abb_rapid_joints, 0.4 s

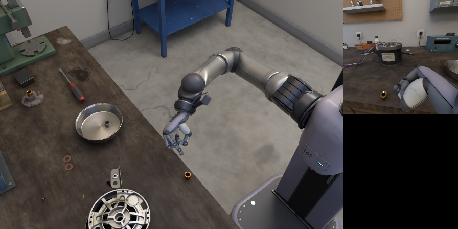R joints -36 74 -127 127 96 52 -124, 440 -230 945, 19 75 -63, 97 -25 0, 0, tips 18 37 68, 15 39 104, 5 37 62, -8 33 55. Torso joints 626. Camera 736 167 1723, -35 -52 -77, -81 58 -2
MoveAbsJ [-35.7,73.8,-126.8,126.9,95.7,51.5,-123.8], vmax, fine, tool0;
g_MoveTo 0.0;
Set_thumb [17.8,36.8,67.6];
Set_index [14.7,38.9,104.2];
Set_middle [5.0,36.8,62.4];
Set_ring [-8.3,33.3,55.4];
Set_torso [626.3];

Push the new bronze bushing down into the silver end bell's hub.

MoveAbsJ [-36.3,73.8,-129.0,127.5,95.6,48.5,-124.0], vmax, fine, tool0;
Set_thumb [18.0,37.7,67.9];
Set_index [14.1,39.8,104.7];
Set_middle [4.9,36.5,62.7];
Set_ring [-8.4,33.0,55.8];
